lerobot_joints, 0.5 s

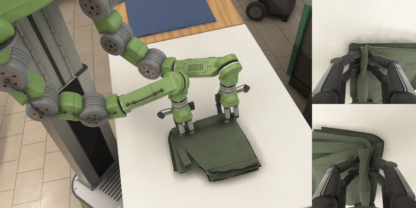R joints -46 11 35 59 127 129 35, 444 136 53, 11 -5 -99, -79 60 -12, 3, tips 19 -11 144, 18 8 143, -18 9 144, -18 -12 145. L joints 13 9 32 66 139 131 -96, 556 279 52, 8 -10 -99, 79 -60 12, 3, tips 19 10 144, 18 -9 144, -18 -9 144, -18 10 144. Torso joints 748. Base. Camera 883 -445 1064, -46 47 -75, 80 58 -13
{"right_j1.pos": -46.1, "right_j2.pos": 10.6, "right_j3.pos": 35.2, "right_j4.pos": 59.5, "right_j5.pos": 126.7, "right_j6.pos": 128.9, "right_j7.pos": 35.5, "right_grip.pos": 2, "right_thumb_x.pos": 18.9, "right_thumb_y.pos": -10.8, "right_thumb_z.pos": 144.2, "right_index_x.pos": 18.4, "right_index_y.pos": 7.9, "right_index_z.pos": 143.4, "right_middle_x.pos": -18.4, "right_middle_y.pos": 8.7, "right_middle_z.pos": 143.8, "right_ring_x.pos": -18.4, "right_ring_y.pos": -11.6, "right_ring_z.pos": 144.6, "left_j1.pos": 13.0, "left_j2.pos": 8.9, "left_j3.pos": 32.3, "left_j4.pos": 66.3, "left_j5.pos": 138.8, "left_j6.pos": 131.1, "left_j7.pos": -96.4, "left_grip.pos": 3, "left_thumb_x.pos": 18.6, "left_thumb_y.pos": 10.3, "left_thumb_z.pos": 144.4, "left_index_x.pos": 18.4, "left_index_y.pos": -9.0, "left_index_z.pos": 143.6, "left_middle_x.pos": -18.4, "left_middle_y.pos": -9.3, "left_middle_z.pos": 143.7, "left_ring_x.pos": -18.4, "left_ring_y.pos": 10.1, "left_ring_z.pos": 144.1, "t1.pos": 748.3, "forward.pos": 0.0, "left.pos": 0.0, "turn_left.pos": 0.0}

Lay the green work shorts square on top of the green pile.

{"right_j1.pos": -46.2, "right_j2.pos": 10.5, "right_j3.pos": 35.3, "right_j4.pos": 59.6, "right_j5.pos": 127.8, "right_j6.pos": 129.5, "right_j7.pos": 35.5, "right_grip.pos": 0, "right_thumb_x.pos": 18.9, "right_thumb_y.pos": 8.2, "right_thumb_z.pos": 135.3, "right_index_x.pos": 18.4, "right_index_y.pos": -17.0, "right_index_z.pos": 129.4, "right_middle_x.pos": -18.4, "right_middle_y.pos": -18.2, "right_middle_z.pos": 128.8, "right_ring_x.pos": -18.4, "right_ring_y.pos": 17.4, "right_ring_z.pos": 128.6, "left_j1.pos": 12.9, "left_j2.pos": 8.4, "left_j3.pos": 33.5, "left_j4.pos": 65.7, "left_j5.pos": 136.0, "left_j6.pos": 133.1, "left_j7.pos": -97.9, "left_grip.pos": 0, "left_thumb_x.pos": 18.6, "left_thumb_y.pos": -7.7, "left_thumb_z.pos": 135.4, "left_index_x.pos": 18.4, "left_index_y.pos": 16.9, "left_index_z.pos": 129.6, "left_middle_x.pos": -18.4, "left_middle_y.pos": 16.7, "left_middle_z.pos": 129.7, "left_ring_x.pos": -18.4, "left_ring_y.pos": -16.9, "left_ring_z.pos": 129.1, "t1.pos": 748.3, "forward.pos": -0.2, "left.pos": 0.1, "turn_left.pos": 0.0}
